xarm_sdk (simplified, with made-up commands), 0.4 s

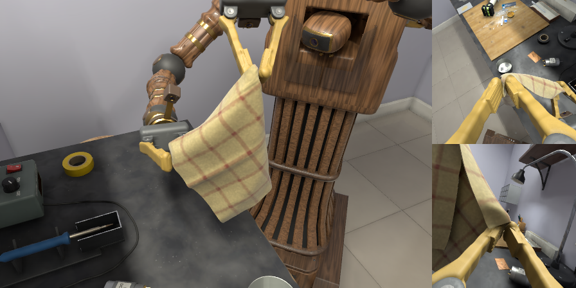R 651 -175 920, 78 55 29, 57 -82 0, 1. L 595 -70 1063, 66 31 -68, 42 -91 0, 2. Camera 997 23 1261, -74 -27 -62, -36 93 2
right.set_servo_cartesian([651.2, -174.9, 919.6, 0.2, -73.0, -145.3])
right.set_gripper_position(8)
left.set_servo_cartesian([595.4, -70.1, 1063.2, -179.8, -46.9, 24.5])
left.set_gripper_position(13)

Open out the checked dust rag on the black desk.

right.set_servo_cartesian([652.5, -175.2, 922.0, 12.4, -74.1, -156.1])
right.set_gripper_position(0)
left.set_servo_cartesian([596.5, -70.1, 1063.2, -179.8, -46.9, 22.0])
left.set_gripper_position(0)
